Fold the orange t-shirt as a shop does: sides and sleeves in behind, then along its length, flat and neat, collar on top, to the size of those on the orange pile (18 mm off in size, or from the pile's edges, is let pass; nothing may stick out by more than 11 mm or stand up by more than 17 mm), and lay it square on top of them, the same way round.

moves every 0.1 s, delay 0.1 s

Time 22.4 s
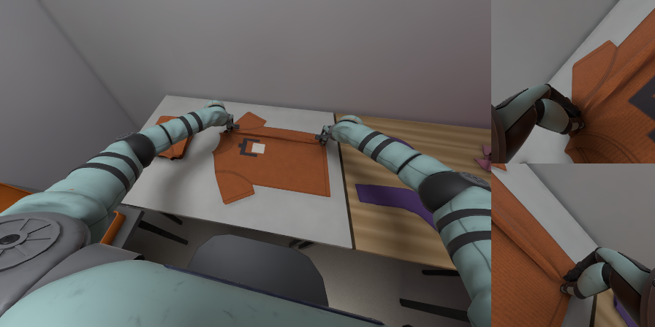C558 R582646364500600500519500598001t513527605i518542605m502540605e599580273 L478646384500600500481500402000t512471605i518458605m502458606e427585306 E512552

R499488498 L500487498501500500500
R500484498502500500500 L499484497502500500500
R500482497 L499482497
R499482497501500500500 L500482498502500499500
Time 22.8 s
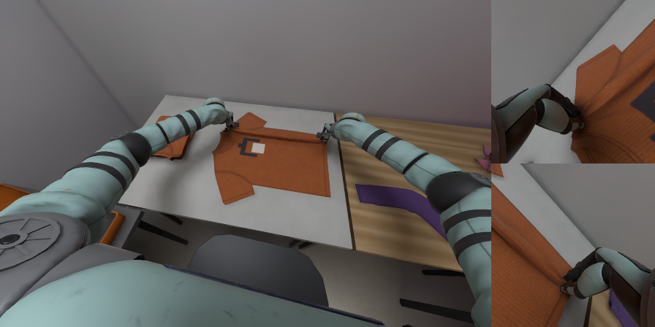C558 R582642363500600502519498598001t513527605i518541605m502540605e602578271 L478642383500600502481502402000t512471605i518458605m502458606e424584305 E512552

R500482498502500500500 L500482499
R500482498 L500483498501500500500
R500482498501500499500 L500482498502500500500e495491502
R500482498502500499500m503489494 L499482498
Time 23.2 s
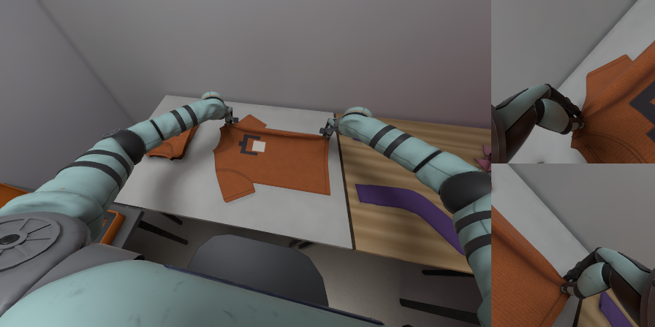C558 R582634363500600504519496598001t513527605i518541605m502540605e605575270 L478635383501600504481505402000t512471605i518458605m502458606e421582305 E512552

R500483498 L499483498501501500500
R499486498501500500500 L499485498501501500500
R499489498501500500500 L500489498501500499500
R500493499 L500494499
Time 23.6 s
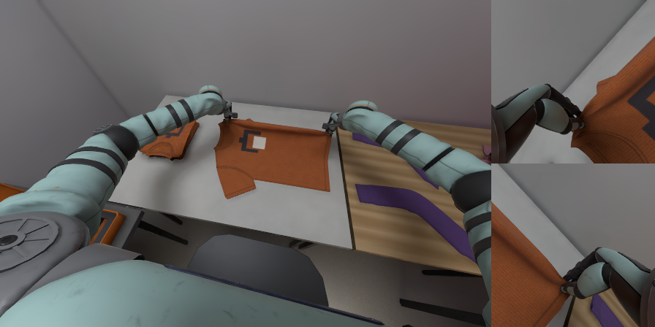C558 R582628363501600507519493598001t513527605i518541605m503541606e607573269 L478628383501600507480507402000t512471605i518458605m502458606e419578306 E512552

hold
hold
hold
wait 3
R500496499 L500495499501500500500
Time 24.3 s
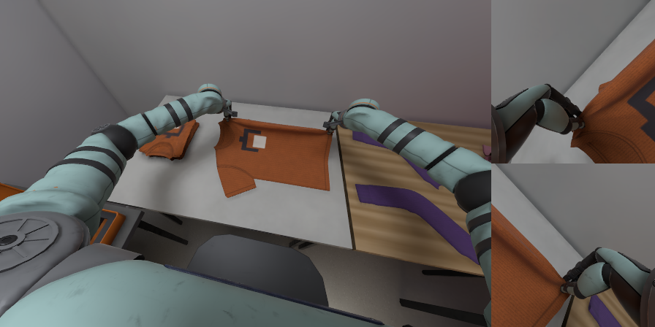C558 R582627363501600507519493598001t513527605i518541605m503541606e608572269 L478627383502600507481507402000t512471605i518458605m502458606e418578306 E512552

R500492499501500500500 L500491499
R500488499502500500500 L500488499502500500500
R500485499502500500500 L500485499502500500500
R500481499503500499500 L500481499502500500500
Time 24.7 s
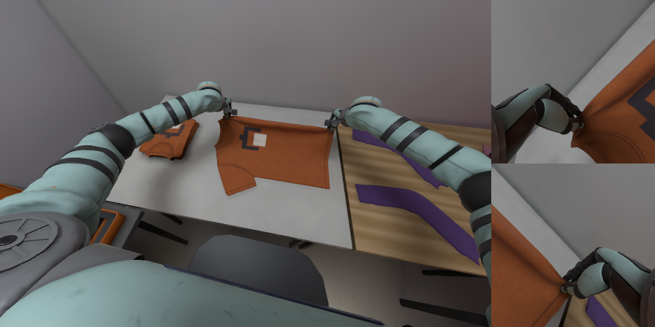C558 R582623363501600509519491598001t513527605i518541605m503541606e608571268 L478623383502600509481510402000t512471605i518458605m502458606e417577306 E512552

R500478499503500499500 L500479499503500499500t504467484
R500476500503500499500e503489501 L499477500504500499500
R500475501504500499500e503488502 L500474501504500499500
R500474502504500500500 L500474502503500499500
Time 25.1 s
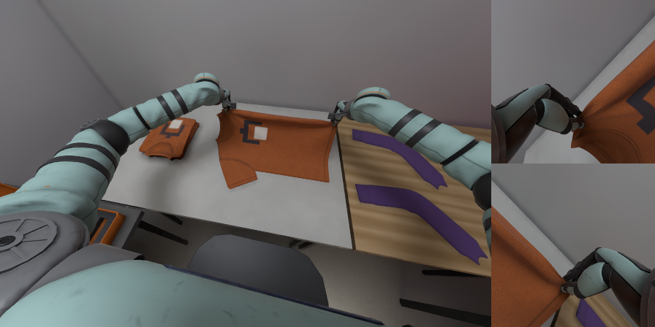C558 R583614363503599514519486597001t513528605i518541605m503541606e611567268 L478614384503599514481514403000t512471605i518458606m502458606e415574306 E512552

R500474502504500500500 L500474502504500500500
R501474502504500499500 L501474502504500500500
R501475502503500499500 L501474502504500499500
R501474503503500499500 L501474503504500499500
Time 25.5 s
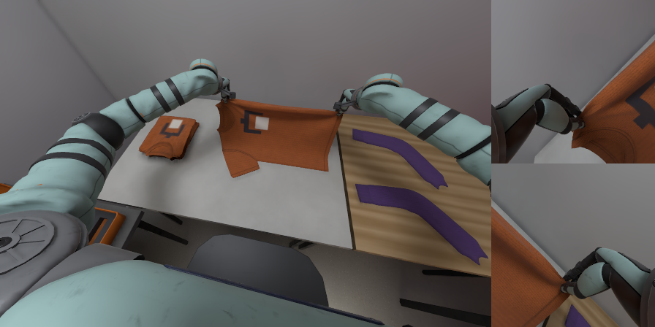C558 R583603365503598519519480596001t513528605i518542605m503541606e612563267 L479603385503598520481520404000t512471605i518458606m502458606e414570307 E512552

R500474503504500499500 L500475503504500499500
R500475503505500499500 L500475503504500499500
R501475503505500499500 L501475503505500499500
R502475504505500499500 L501475503505500499500
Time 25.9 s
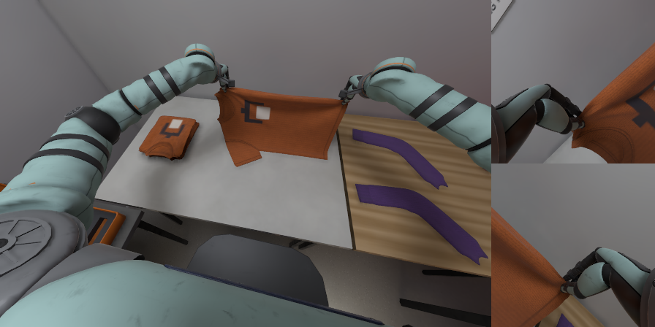C558 R583592367505597525519474595001t513528605i518542605m503541606e613559268 L479592387505597526481526405000t512470605i518457606m502458606e414567308 E512552

R501475504506500499500 L501475504505500499500e502489503
R501475505506500499500 L501475505506500499500
R501475506505500499500 L501475506506500499500
R501475507505500499500 L501475507506500499500i497521489
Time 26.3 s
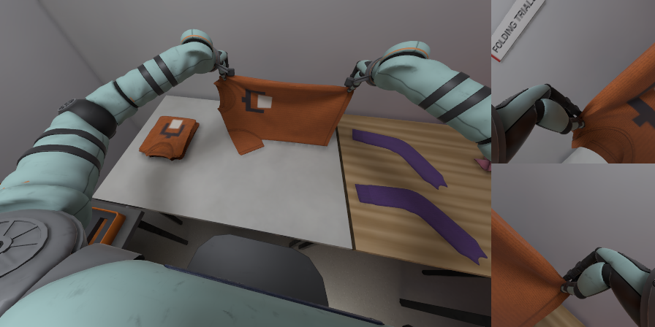C558 R584582370506594533518466592001t513528605i518542605m503541606e613556268 L480582390506594533482534408000t512470605i518457606m502458606e414563309 E512552

R501475507506500499500 L501476507506500499500
R502476507506500499500 L501476507506500499500
R502477507506500499500 L502475507506500499500
R502477508506500499500 L502476508505500499500
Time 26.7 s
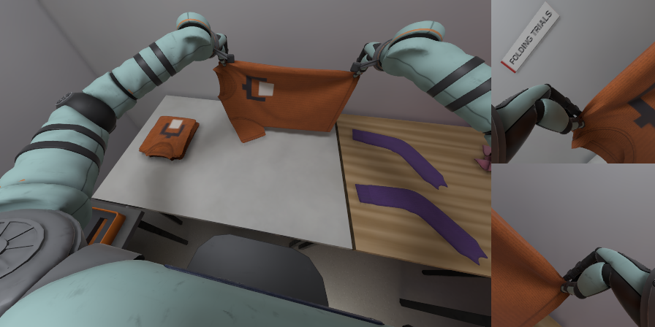C558 R585572374507591541518459589001t513528605i518542605m503541606e612553269 L480572394508591541482542411000t512470605i518457606m502458606e415560310 E512552

R502477508506500498500e495491506 L502477509505500499500
R502479509505500499500 L502479509505500499500
R502480509505500499500 L501481508505500499500
R501482509505500499500 L501483508505500499500
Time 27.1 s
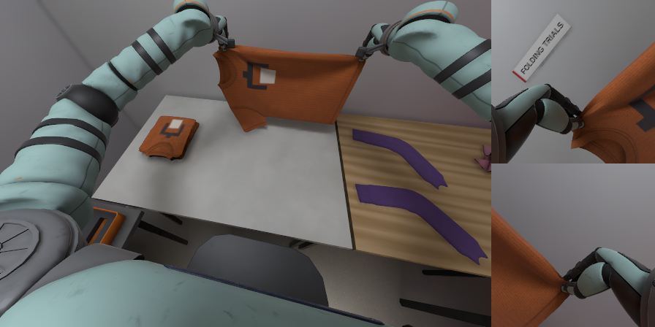C558 R586563379509588547517452586001t513528605i518542605m503541606e610550271 L481562399509587548483548414000t512470605i518457606m502458606e418557311 E512552

R501484508504500499500 L502484508505500499500
R502486507503501499500 L501485508504500499500
R502487506503501499500 L501487507503500499500
R501489505503500500500 L501489505503500499500
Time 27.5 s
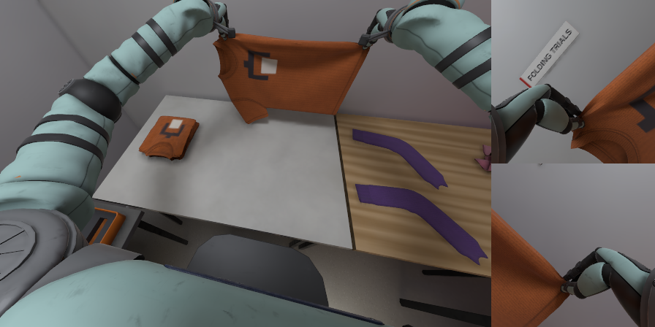C558 R587556383510585552517447583001t513528605i518542605m503541606e608548273 L482556403510584553483554417000t512470605i518457606m502458606e421555312 E512552

R501491505503500500500 L501491504
R500492504 L501492503502500500500
R500494502502500499500 L501494502
R500496500 L500496500
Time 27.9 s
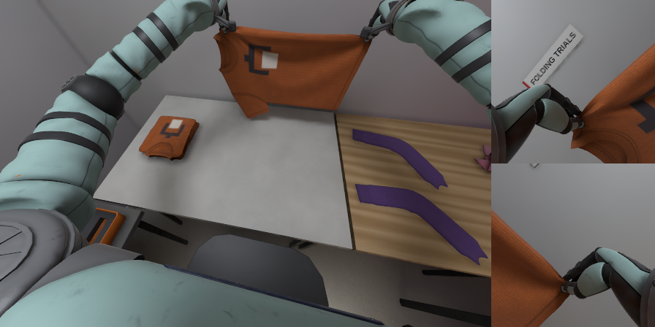C558 R587553386510583555516444582001t513528605i518542605m503541606e606547275 L483553406511583555484556419000t512470605i518457606m502458606e423553313 E512552

hold
hold
R500498498
hold
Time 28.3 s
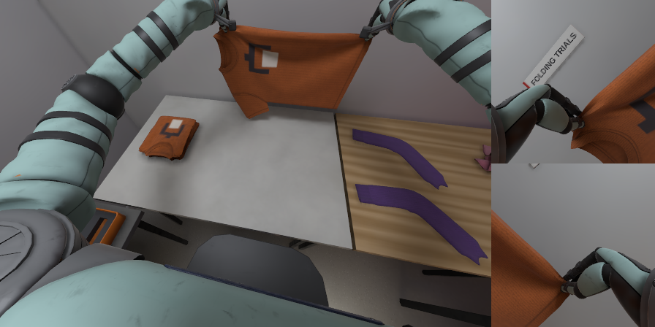C558 R587553386511583555516444581001t513528605i518542605m503541606e606547275 L483553406511583555484556419000t512470605i518457606m502458606e423553313 E512552

hold
hold
hold
hold
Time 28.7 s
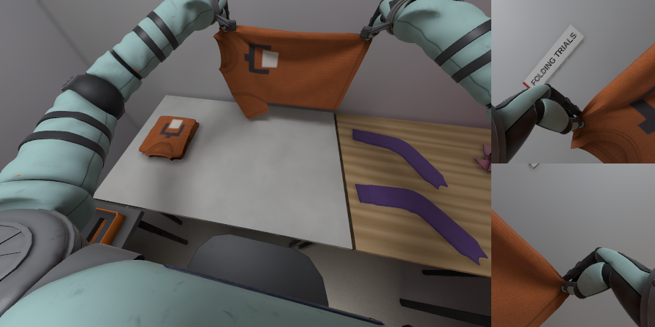C558 R587553386511583555516444581001t513528605i518542605m503541606e606547275 L483553406511583555484556419000t512470605i518457606m502458606e423553313 E512552

hold
hold
hold
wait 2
R499499495499500500500 L499499496
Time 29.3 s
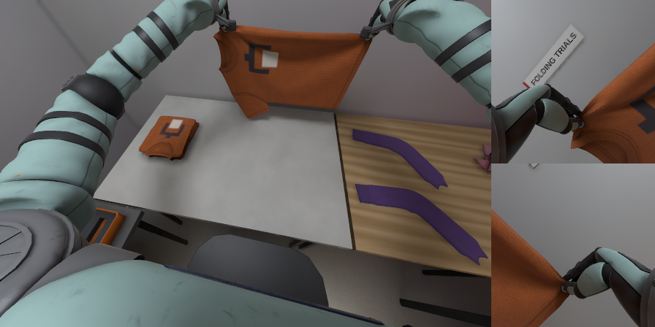C558 R587553386511583555516444581001t513528605i518542605m503541606e606547275 L483553406511583555484556419000t512470605i518457606m502458606e423553313 E512552

R499501492498500501500 L498501493499500500500
R498502489497500501500 L498502489497500500500
R497503487497500500500 L497503486497500501500
R497504484496500500500 L497504484496500501500e493499498
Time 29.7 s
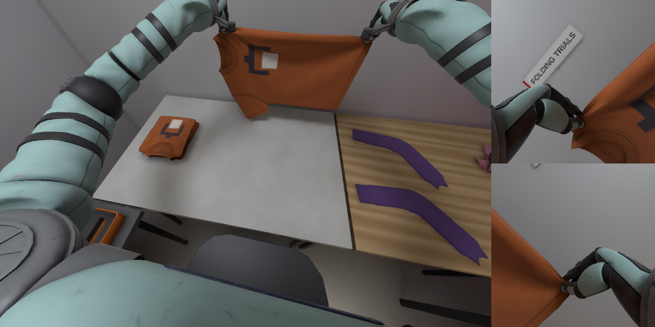C558 R587554383510584553517446583001t513528605i518542605m503541606e607547274 L482554404511584553484554418000t512470605i518457606m502458606e421553313 E512552

R496505481495500501500 L496506482495500501500e491499497
R495507478495500502500 L495507478495500501500e489502496
R495508476494500502500 L495508476494500501500e489502496
R495509474493500501500t504534484 L495509475493500501500
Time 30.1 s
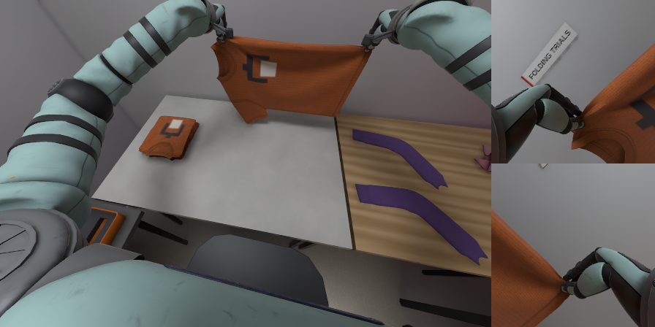C558 R585557376509587548517451586001t513528605i518542605m503541606e611547270 L481557396509587548483549415000t512470605i518457606m502458606e416554311 E512552

R495509474493499501500 L495509474493500502500
R495509474493499501500 L495509474493500502500
R495510474493500502500e508496490 L495509474493500501500
R495510474493500502500 L495510474493500501500
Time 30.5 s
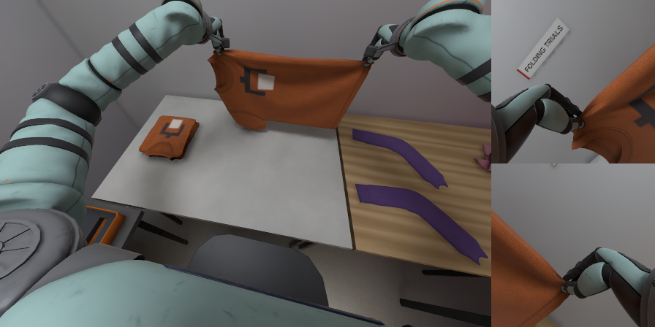C558 R583562365507592539517460590001t513528605i518542605m503541606e616547265 L479562385507592539482540410000t512470605i518457606m502458606e411554309 E512552

R495510474494500501500 L495511475494500501500
R495512475494500501500 L495511475494500501500
R495512475494500501500 L495512475494500501500
R495512475494500501500 L495512475494500501500
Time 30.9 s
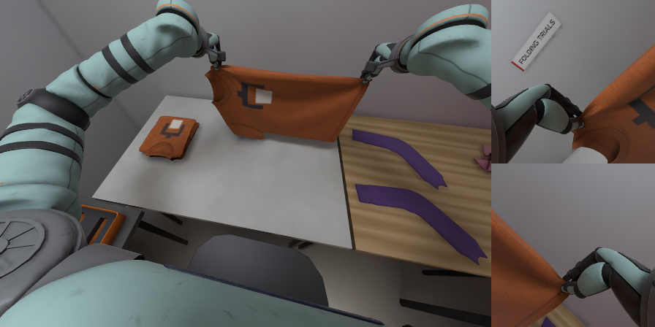C558 R581568354506595531518469593001t513528605i518542605m503541606e620546260 L477568374506595531482532407000t512470605i518457606m502458606e405555306 E512552

R495513476494500501500 L495513475494500501500
R495514476495500501500 L495513476495500502500
R496514476495500501500 L495514477495500501500
R495514477496500501500 L495515477496500501500
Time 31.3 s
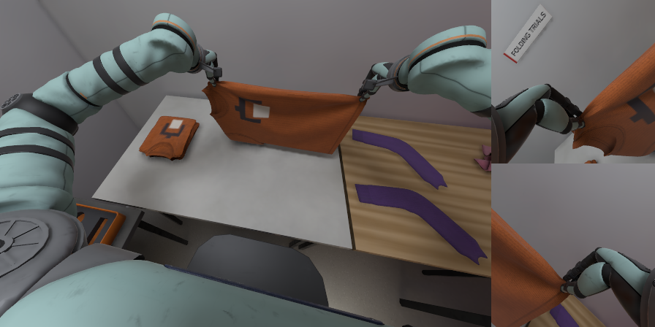C558 R579574343504597524519476595001t513528605i518542605m503541606e623547255 L474574363504597524481525405000t512470605i518457606m502458606e400555303 E512552

R495515478 L496515477
R496516478498500500500 L495517478498500500500
R496518478 L495517479498500500500
R496518479498500501500 L496518479498500500500
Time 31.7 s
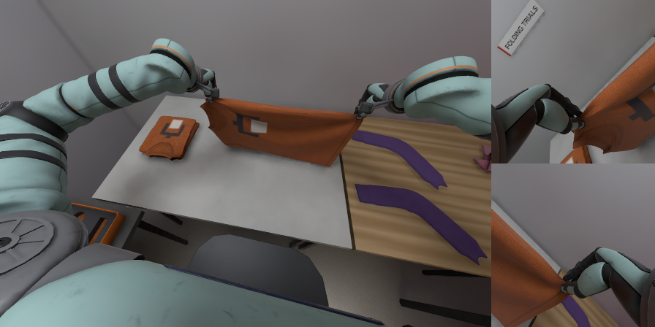C558 R577582333504598520519480596001t513528605i518542605m503541606e626548251 L472582354504598520481521404000t512470605i518458606m502458606e396557299 E512552

R496519479 L496519479
R496519480 L496519480
R496519480500500500500 L496519481500500501500
R496519480502500499500 L496520481502500500500
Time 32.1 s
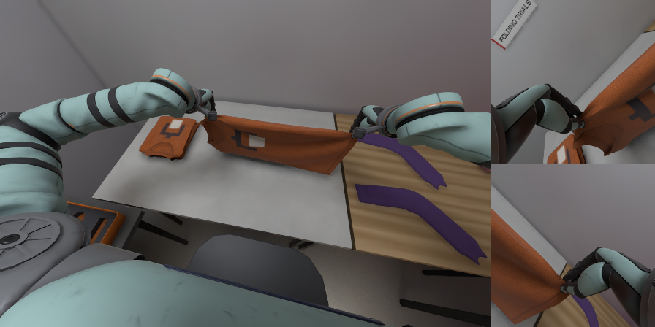C558 R575591325503598518519481596001t513528606i518541605m503541606e628551246 L471591345504598519481519404000t512470605i518458606m502458606e392560296 E512552

R496520481504500499500 L496520481504500499500
R496521481504500499500 L496521481504500499500
R496522481504500499500 L496522481503500500500
R496522482504500499500 L496522482503500500500
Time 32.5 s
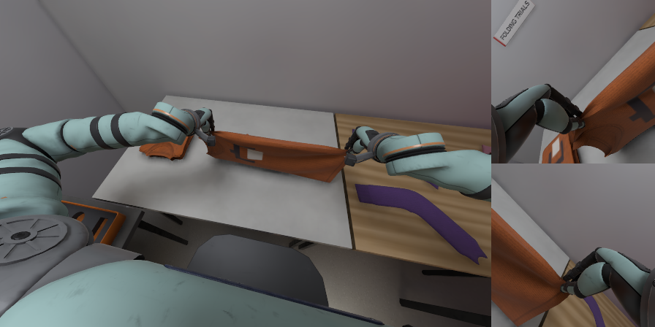C558 R574600317504597523519477595001t513528605i518542605m503541606e629557242 L469601337505597524481524405000t512470605i518458606m502458606e388566291 E512552

R497523483504500499500e501515492 L497522483504500499500
R497523484505500499500 L497523484506500499500
R497522485506500499500 L496523485507500499500e496518486
R497520485507500499500 L497520485507500499500e496516486
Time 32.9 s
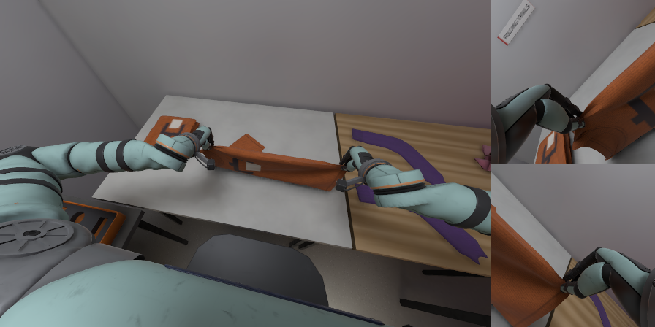C558 R572611310506595530519470593001t513528605i518542605m503541606e630564238 L468611330506595530481531407000t512470605i518457606m502458606e386574285 E512552

R497519486507500498500 L498519486507500498500e497516486
R497517488506500498500 L498517489507500499500
R498515491506500499500 L498515491506500499500
R499512493505500499500i497478488 L498513492504500499500
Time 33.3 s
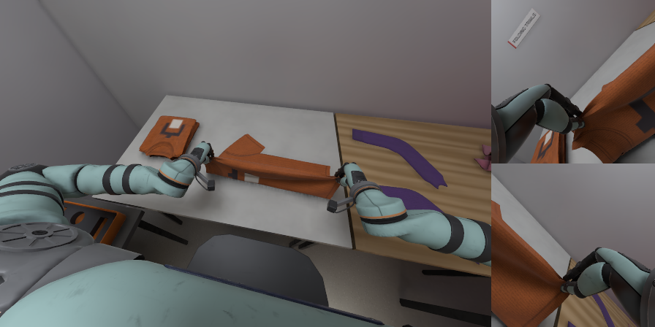C558 R571619304508592539518460590001t513528605i518542605m503541606e629573233 L467620325508591540482541410000t512470605i518457606m502458606e385581279 E512552

R499511493504500499500 L498510493504500499500
R499508494504500500500 L499508494504500499500
R499505495503500500500 L499505496
L499502497501500500500
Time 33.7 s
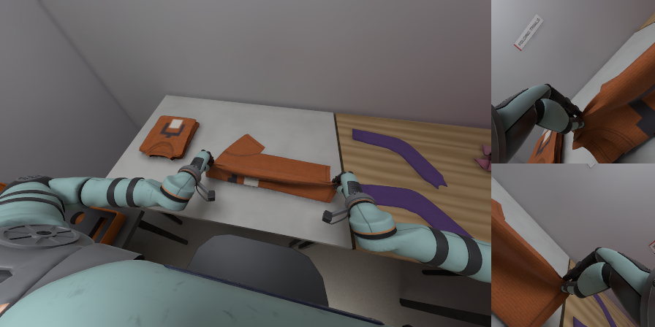C558 R570624302508589545517454587001t513528605i518542605m503541606e628578230 L466625322509588546483547413000t512470605i518457606m502458606e384585275 E512552

R500500499 L500500499
hold
hold
hold
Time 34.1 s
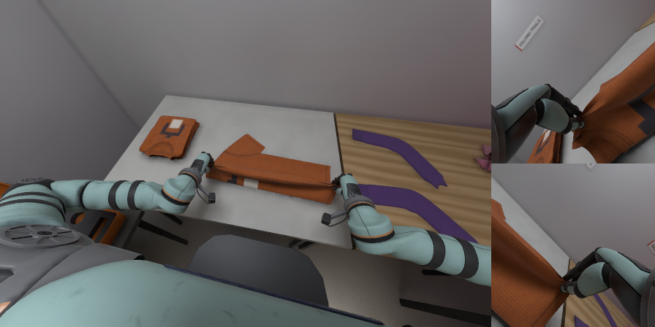C558 R570626301509588546517453587001t513528605i518542605m503541606e628579229 L466626322509588546483547414000t512470605i518457606m502458606e384586274 E512552

hold
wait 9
R499499497 L499499497501500500500
R499499495501500500500 L499499495
R499500493502500499500 L498500493501500500500
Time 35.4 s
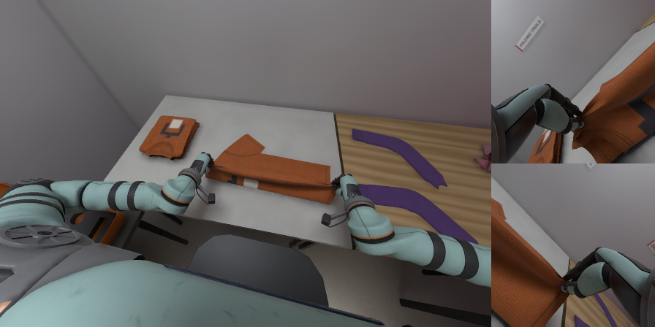C558 R570626301508588546517453587001t513528605i518542605m503541606e628579229 L466626321509588547483548414000t512470605i518457606m502458606e384586274 E512552

R498501491502500499500 L498501491502500499500
R498502489502500500500 L498502489503500499500
R498502488503500500500 L498503487503500500500
R498503487503500499500e499504494 L497504487503500500500e499503493
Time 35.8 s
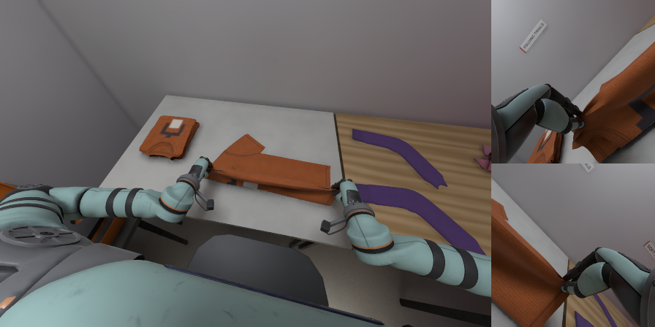C558 R570627297509587549517450585001t513528605i518542605m503541606e628581226 L465627318510586550483551415000t512470605i518457606m502458606e383587271 E512552

R497504487503500499500 L497504488503500499500
R497504489503500499500 L497504488502500499500
R498504489503500500500 L498504488503500500500
R498505488503500500500 L498505489503500500500
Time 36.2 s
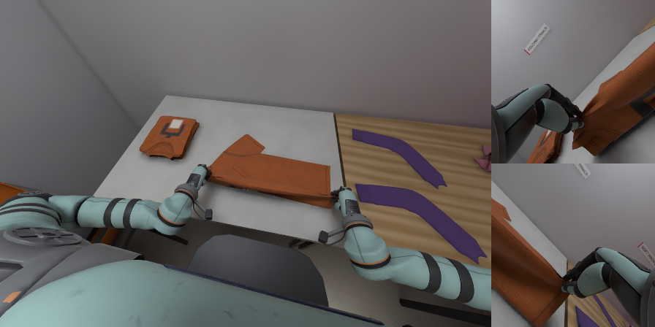C558 R568629292510584553516446583001t513528605i518542605m503541606e627583223 L464629313511584553483554418000t512470605i518457606m502458606e382589268 E512552

R498506488504500499500 L498505489504500499500
R498506489504500499500 L498506489504500499500
R498507490504500499500 L498507490504500499500
R498508490504500499500 L498508490504500499500
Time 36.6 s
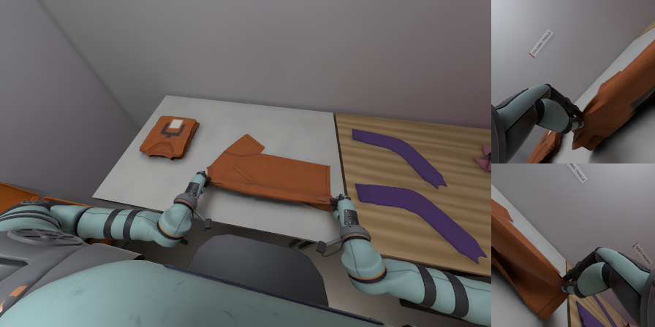C558 R568632288511581558516441580001t513528605i518542605m503541606e626586219 L463632309511581558484559421000t512470605i518457606m502458606e382591264 E512552

R498508490504500499500 L498508490504500499500
R498508490503500499500 L497508490504499499500e501505494
R498507490503500500500 L498508490503500500500
R498507490504500499500e497506496 L498508490503500500500
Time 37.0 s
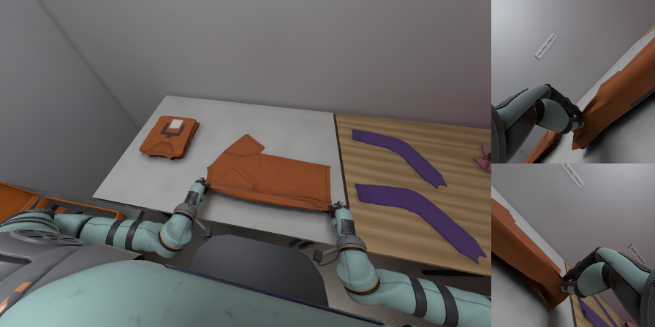C558 R567636284512578562515437576001t513528605i518542605m503541606e624590216 L463636305512577563485564424000t512470605i518457606m502458606e382594260 E512552

R498508490504500499500e496507497 L498508490504500499500
R498508491503500500500 L498507491504500499500
R498507491503500500500 L498507491503500500500
R499507491503500499500 L498507492503500499500
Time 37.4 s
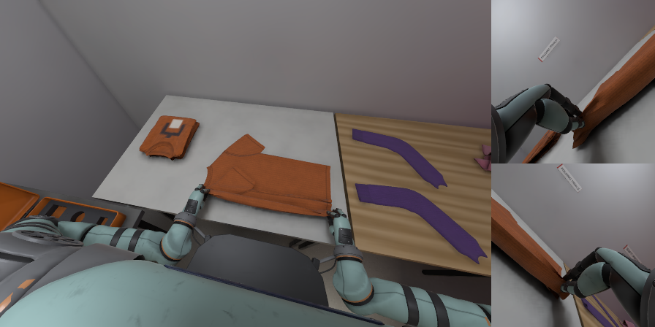C558 R566640280512574566515433573001t513528605i518542605m503541606e623592214 L462640301513574566486568428000t512470605i518457606m502458606e383596257 E512552

R499506493503500499500 L499506493
R498505494 L499505493502500500500
R499504495502500500500 L499504495502500500500
R499502496 L499503496
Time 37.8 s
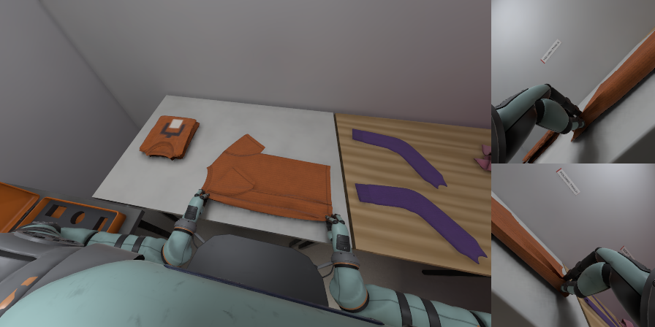C558 R566643277513572569514430570000t513528605i518542605m503541606e621595211 L461643298513571569486570430000t512470605i518457606m502458606e384598254 E512552

R500502497 L499502497501500500500
hold
R500499499
hold
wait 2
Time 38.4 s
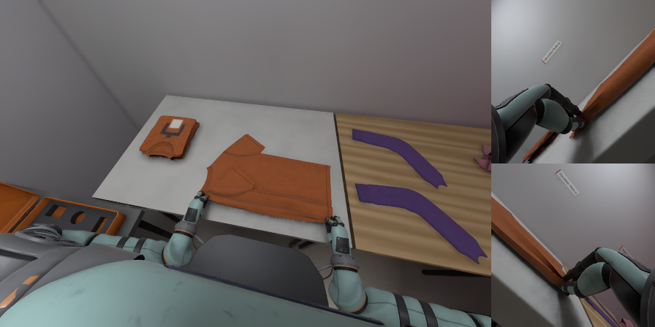C558 R565644277513571569514430570001t513528605i518542605m503541606e621596211 L461644297514570570486571431000t512470605i518457606m502458606e384599253 E512552

hold
R500499500 L500499500
hold
R500499500
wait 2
Rt503530486i497482490m502491494 Lt504471486i498518491m502509495
R500498499t501515494i499496497m501503498 L499498499t502487494i499504497m501498498
R500497498t500496499i500513500m501515500 L499497498t500505499i500488500m501487499
R500496497t500489500i500517500m501518501 L499496497t500513499i500484500m501484499
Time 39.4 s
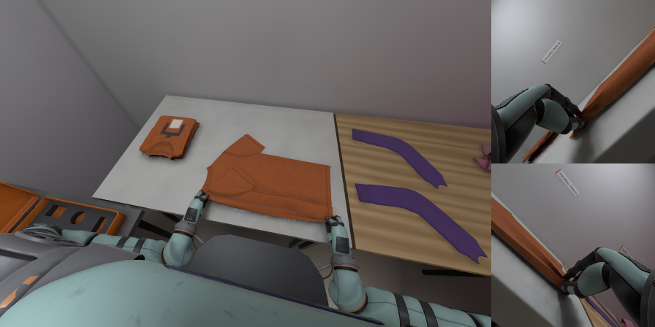C558 R565644277513571569514430570002t513530605i518544606m502544605e621596211 L461644297513570570486571431002t512469604i518455606m503455606e384599253 E512552

R499496496t500486500i499517499m502514499 L500496496t500515500i500483499m501484499
R499497496i499510500m501508499 L500497496t500510500i500490499m501491500
R499497496t500496500i500503500 L499497496t500503501i500496500m500497501
R499496495t499500500m500501500 L499496495i500500501
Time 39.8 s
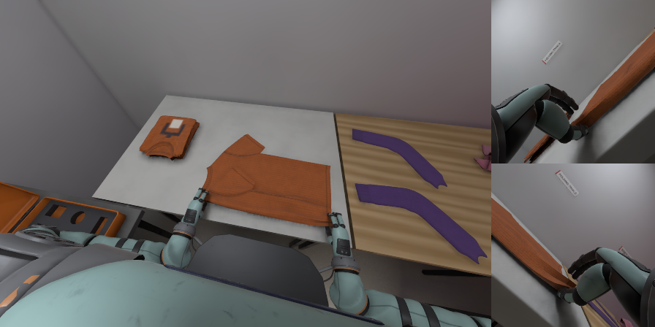C558 R565643275513571569514430570031t513517605i517561605m504560605e621595210 L461643296513571570486571431031t513482604i518439605m504438605e383599252 E512552

R499495494t500501500 L499496494499500500500t500499500m500501500
R499495493499500500500 L498495493498500500500i500501500
R498494491497500500500 L498493491497500500500
R498492490496500501500 L498492490496500501500
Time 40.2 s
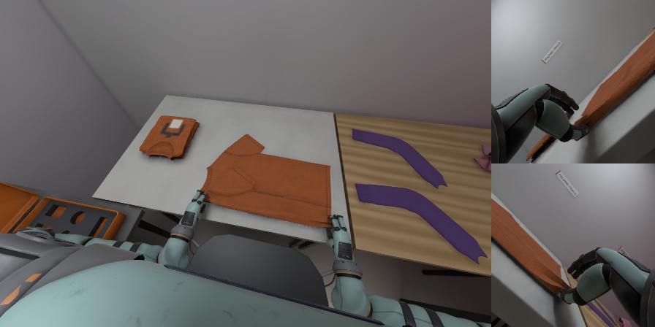C558 R565641272513572568514431571030t513518605i518561605m504561605e621595208 L460641293513572568486569429030t513482604i518439606m504439605e382598251 E512552

R498490491495500501500e505492500 L498490491495500501500
R499488493493500501500 L499488493494500501500
R499486496492500501500 L499486495493500502500e495491505
R499485498492500502500 L501485497492500501500e495493498
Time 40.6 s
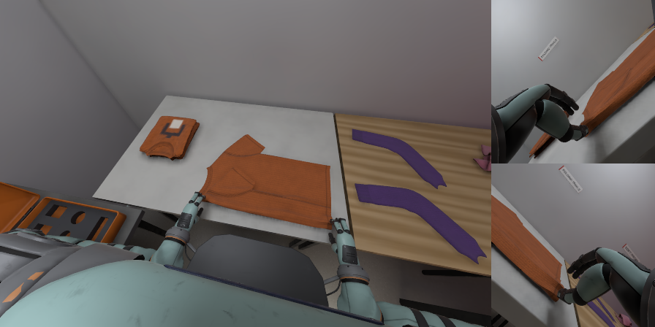C558 R564637269512578561515438577030t513518604i518561605m504561605e623592208 L460637289512578562485563424030t513482604i518439605m504439605e380595250 E512552

R500488500494500501500 L502487500493500501500e495502460
R500494500 L499492501e497504454
R500497499500500500500 Le499501478
L499498499500500500500
